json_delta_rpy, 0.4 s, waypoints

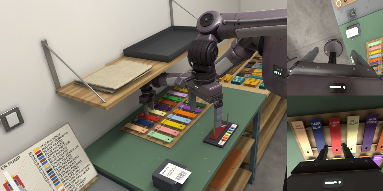R 392 -697 74, 0 0 -100, -90 -43 0, 47. L 515 -5 445, -1 0 -100, 0 -100 0, 110. Base. Camera 951 559 909, -35 -81 -47, -88 45 -13

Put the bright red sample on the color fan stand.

{"right": {"position": {"x": -2.6, "y": -0.7, "z": -0.2}, "rotation": {"roll": 0.1, "pitch": -0.2, "yaw": 0.0}, "grip": 0.42}, "left": {"position": {"x": -4.8, "y": -1.8, "z": 1.6}, "rotation": {"roll": 0.1, "pitch": -0.2, "yaw": 0.0}}, "base": {"forward": -2.7, "left": -1.1, "turn_left": 0.0}}
